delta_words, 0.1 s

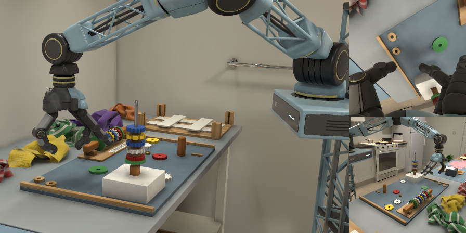R -289 347 1097, 1 100 1, 77 -1 64, 54, tips 0 -39 162, 30 124 157, 0 38 165, -30 120 161. Camera 1243, 1 22 98, 100 -4 0

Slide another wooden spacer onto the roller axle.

R left 45 down 30 away 4 cw 9 tipleft 1 open 1t500500500i500499500m500500500r500503497
